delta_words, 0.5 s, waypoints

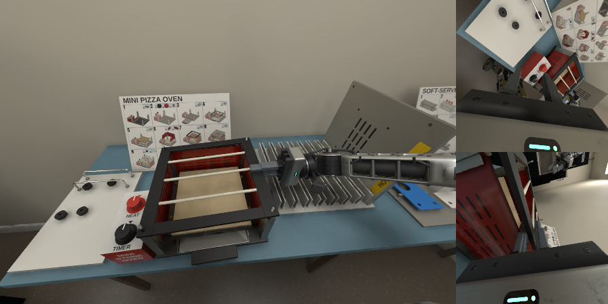R 74 324 281, -99 10 -4, -10 -100 -1, 13. L -450 210 139, 35 86 36, 65 -50 57, 43. Base. Head -8 42. Camera 1344, 0 67 74, 100 0 0

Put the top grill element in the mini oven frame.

R right 28 away 2 tipright 2 open 6 L right 0 cw 1 B500500500 E500499
